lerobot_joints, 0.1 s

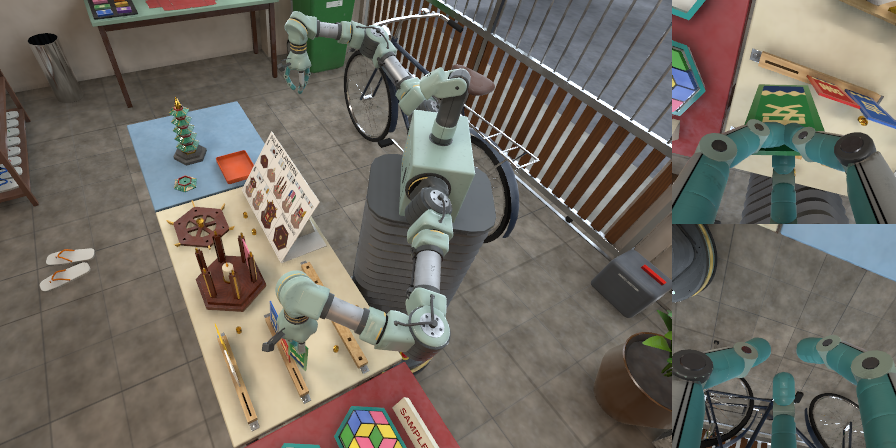R joints 119 53 -110 73 -117 122 -139, 531 -429 376, 0 0 -100, 44 -90 0, 24, tips 0 -20 147, 17 10 147, -17 10 147. L joints 110 92 -99 102 -133 125 -38, 335 565 272, 1 0 -100, 100 -7 1, 0, tips 0 6 145, 5 -2 145, -9 -6 146. Torso joints 391. Base. Camera 241 993 1241, 4 -65 -76, -99 -14 7
{"right_j1.pos": 118.9, "right_j2.pos": 52.5, "right_j3.pos": -109.7, "right_j4.pos": 73.1, "right_j5.pos": -117.1, "right_j6.pos": 122.4, "right_j7.pos": -139.4, "right_grip.pos": 17, "right_thumb_x.pos": 0.0, "right_thumb_y.pos": -20.3, "right_thumb_z.pos": 146.8, "right_index_x.pos": 17.2, "right_index_y.pos": 9.7, "right_index_z.pos": 146.6, "right_middle_x.pos": -17.2, "right_middle_y.pos": 9.7, "right_middle_z.pos": 146.7, "left_j1.pos": 110.5, "left_j2.pos": 92.4, "left_j3.pos": -99.2, "left_j4.pos": 102.4, "left_j5.pos": -132.6, "left_j6.pos": 125.3, "left_j7.pos": -38.1, "left_grip.pos": 0, "left_thumb_x.pos": 0.0, "left_thumb_y.pos": 6.1, "left_thumb_z.pos": 145.3, "left_index_x.pos": 5.4, "left_index_y.pos": -2.4, "left_index_z.pos": 145.1, "left_middle_x.pos": -9.0, "left_middle_y.pos": -5.6, "left_middle_z.pos": 145.9, "t1.pos": 391.2, "forward.pos": 0.0, "left.pos": 0.0, "turn_left.pos": 0.0}

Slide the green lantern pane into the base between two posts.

{"right_j1.pos": 118.9, "right_j2.pos": 52.5, "right_j3.pos": -109.7, "right_j4.pos": 73.0, "right_j5.pos": -117.1, "right_j6.pos": 122.4, "right_j7.pos": -139.5, "right_grip.pos": 17, "right_thumb_x.pos": 0.0, "right_thumb_y.pos": -20.5, "right_thumb_z.pos": 146.9, "right_index_x.pos": 17.4, "right_index_y.pos": 9.7, "right_index_z.pos": 146.8, "right_middle_x.pos": -17.3, "right_middle_y.pos": 10.1, "right_middle_z.pos": 146.9, "left_j1.pos": 113.2, "left_j2.pos": 87.1, "left_j3.pos": -93.8, "left_j4.pos": 100.0, "left_j5.pos": -138.5, "left_j6.pos": 139.2, "left_j7.pos": -30.3, "left_grip.pos": 20, "left_thumb_x.pos": 0.0, "left_thumb_y.pos": -16.5, "left_thumb_z.pos": 129.4, "left_index_x.pos": -22.6, "left_index_y.pos": 13.8, "left_index_z.pos": 119.2, "left_middle_x.pos": 21.0, "left_middle_y.pos": 12.3, "left_middle_z.pos": 120.8, "t1.pos": 391.2, "forward.pos": 0.0, "left.pos": 0.0, "turn_left.pos": 0.0}
